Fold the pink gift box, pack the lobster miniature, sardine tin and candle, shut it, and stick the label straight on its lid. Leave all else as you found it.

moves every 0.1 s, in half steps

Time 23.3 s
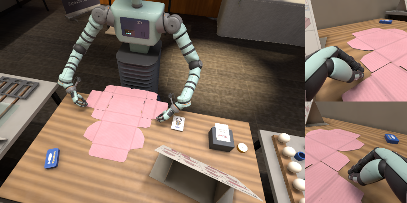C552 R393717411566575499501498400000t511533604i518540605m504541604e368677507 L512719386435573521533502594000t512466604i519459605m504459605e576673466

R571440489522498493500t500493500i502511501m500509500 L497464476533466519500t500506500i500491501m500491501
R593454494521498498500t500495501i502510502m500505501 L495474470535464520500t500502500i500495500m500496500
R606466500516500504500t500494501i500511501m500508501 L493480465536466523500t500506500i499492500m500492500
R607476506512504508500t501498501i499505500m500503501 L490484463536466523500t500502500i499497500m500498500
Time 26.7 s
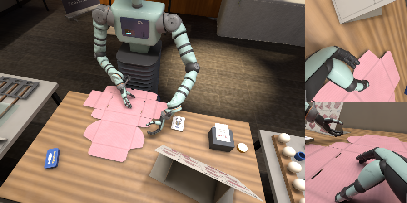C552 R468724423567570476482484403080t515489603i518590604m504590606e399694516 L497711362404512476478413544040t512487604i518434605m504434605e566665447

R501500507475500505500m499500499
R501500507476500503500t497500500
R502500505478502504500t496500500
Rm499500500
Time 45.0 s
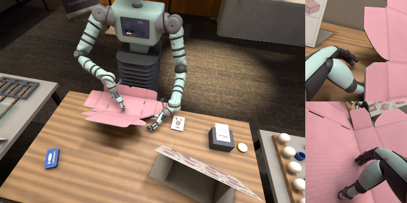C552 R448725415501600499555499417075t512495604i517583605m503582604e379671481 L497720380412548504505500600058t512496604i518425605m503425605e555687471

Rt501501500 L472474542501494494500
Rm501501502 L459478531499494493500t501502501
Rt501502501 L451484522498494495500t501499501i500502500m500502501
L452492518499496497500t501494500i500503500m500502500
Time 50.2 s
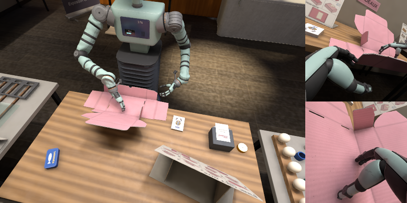C552 R449725415501600498556498417076t513495605i517583605m503584605e379671481 L519719447406534504505500600059t513497604i517425605m503425605e568680536

Ri500499500m500498501
Rt500507501i500495501m500497500 L496496498
Rt500513502i500491502m500495501
Rt500518502i500489502m500493501
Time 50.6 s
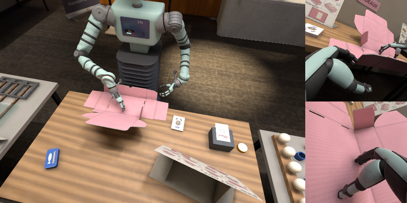C552 R449725415501600499556499417073t513496605i517580606m503585605e379671481 L519719447406534504505500600059t513497604i517425605m503425605e568680536

Rt500516502i500491501
hold
L496500498
Rt501510500i500495500 L476502499
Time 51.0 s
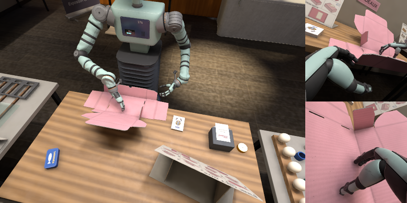C552 R449724415500600500555499417063t512503606i517576607m503581605e379671480 L519719447406534504505500600059t513497604i517425605m503425605e568680535

Rt501507500i500497500m500497500 L455504499
Rt501505500i500499500m500498500 L451504495
Rt501502500i500501500m500499500 L456504484
Rt501500500i500502500 L469500468
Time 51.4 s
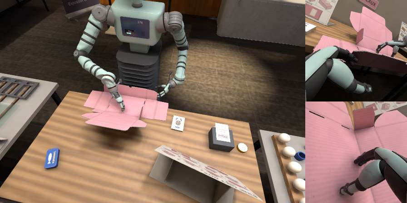C552 R449724415500600500556500417063t512503606i517576606m503581605e379671480 L509720445406534504505500600059t513497604i517425605m503425605e564683534

Rt500498499i500503499m501500500 L479494453500502500500
Rt500497499i500504499 L479490449499510497500
Rt500496499 L473486452498520495500
Ri500503500m500501501 L466486462499526493500i501498500
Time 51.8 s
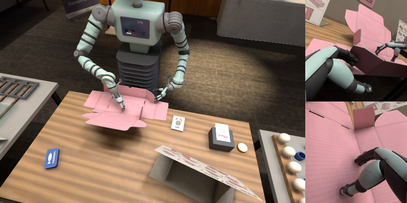C552 R449724415500600500555500417065t512502605i517579606m504581605e379671480 L505719437407535509510500599058t513497604i517426605m503425605e567687521

Rt500496500i500502500m500501501 L460488473499530493500t500499500i501498501
L458490485499530493500
L458490494498526495500t500497500i500501500m500503500
Rm500502500 L461494502499516497500t500493500i500505500m500502500
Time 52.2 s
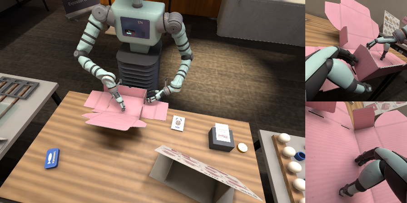C552 R449724415500600500555500417068t512500605i517581606m504580605e379671480 L496717433414540531533500594057t513496604i518426606m503426605e570687506

Rt500497499 L464496504t501486500i500510500m500505500
L471498503500498500500t501477497i500515498m500508499e479510505
L479498502501496503500t501478496i500515498m500510499
Rm500502501 L480500503502496505500t500504500i500498500m500503501
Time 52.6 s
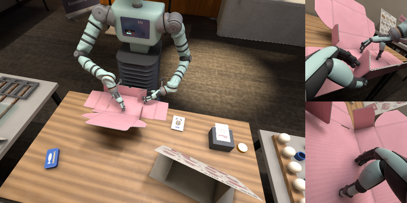C552 R449724415500600500555500417069t512499605i518582606m504580604e379671480 L490717433414539532534500594029t513479603i518440604m503434604e567689506

L483502502500494504500t500509501i500495501m500502501
L485502503498494504500t500512502i500493501m500500501
L487500504497492505500t500502501i500499500m500503500
L489500503495492504500t500494500i500504500m500501500
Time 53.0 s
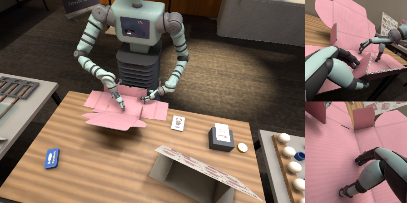C552 R449724415500600500555500417069t512499605i518582606m504580604e379671480 L486718434411536527530502595040t513488605i518434605m503436605e563691509

L491500504495492504500t500490499i500506500m500501500
L491500504495494504500t500491498i500506499m500502499
L491500504496494503500t501491498i500506499m500503499
L492498503496494503500t501492499i500506499m500504500
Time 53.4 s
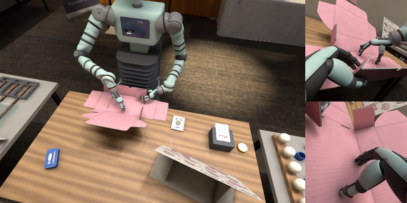C552 R449724415500600500555500417069t512500605i518582606m504581604e379671480 L485718434408534521525506597029t512481604i518440605m503438604e559692513

L492498503498496504500t501492499i500505499m500503500
L492498503498496504500t501491499i500505499m500503500
L492498503497496501500t502490498i500506499m500503499
L495498502497496501500t502490498i500507499m500504500
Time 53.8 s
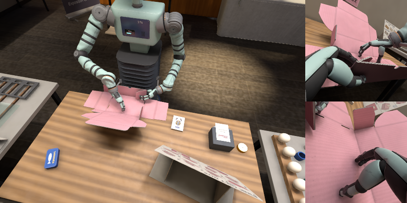C552 R449724415500600500555500417069t512500605i518582606m504581604e379671480 L483718435407533517521508597019t513475604i518445604m503442604e556692515

L500498500t501493498i500504499
L515498492t500499500i500499500m500499500
L534498486t499502500
L548496484t499503500i500497500m500497500
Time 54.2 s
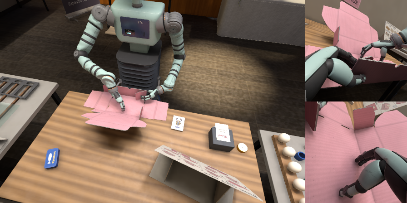C552 R448724415500600500555499417069t512499605i518582606m504581604e379671480 L487718434407532516520509598018t513475604i518445604m503443604e558692515

L558494483t499500500i500499500m500499500
L561492482t500499500i500499500m500499500
L557492485t500502500i500496500m500496500
L534494491t500511501i500489501m500490501
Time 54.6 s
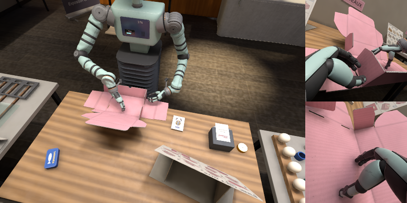C552 R449724415500600499555499417070t512499605i517582606m504581604e379671481 L500717430407532516520509598022t512477604i518443604m503441604e565689513

Lt500517501i500484501m500485501
L500498500t500515501i500487501m500489501
hold
Li500497500
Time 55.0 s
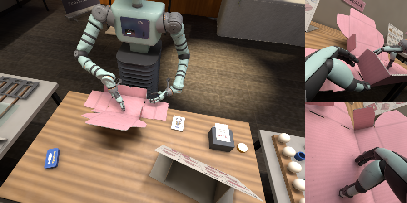C552 R449724415500600499555499417070t512499605i517582606m504581604e379671481 L501717429407532516520509598053t512493605i518428605m503427606e565689513

hold
L518500514493498496500t501499500i500501500m500501500
L554504539480492487500
L577512556473488486500t500497500i500503500m500503500
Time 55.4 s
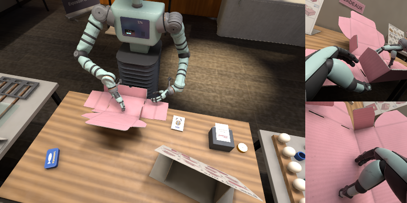C552 R449725415500600500556499417070t513498605i518582606m504580604e379671481 L507718433408537511518515597053t513494605i518428605m503427606e566688519

L583524556476486494500t500500499i500502500m500501500
L581540544483490502500t500493499i500506500m500503499
L575554525489494503500t500498500i500503500m500504500
L561558500494496504500t500495500i500504500m500503500
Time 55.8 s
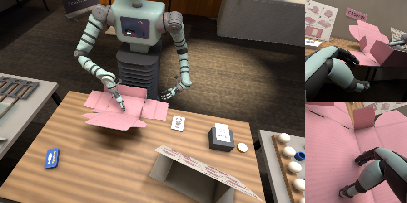C552 R449725415500600499555499417070t512499605i517582606m504581604e379671481 L525726442408539499511528595045t513489604i518433605m503431605e563686528

L541550476t501485498i500510499m500506499
L521532473t500499500i500499500m500501500
L507512486t500503500i500497500
hold
